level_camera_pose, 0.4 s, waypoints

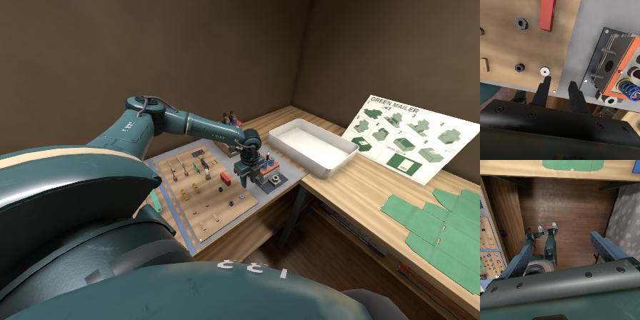R 453 87 -8, 0 100 0, 79 0 -62, 110. L 35 510 429, 0 100 0, 80 0 60, 34. Base. Head 38 42. Camera 580, 0 67 74, 100 0 0
R613522248500600500579500438110 L509628357500600500580500560034 B500500500 E500500

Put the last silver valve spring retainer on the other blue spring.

L502637351500600500580501560034 E499500
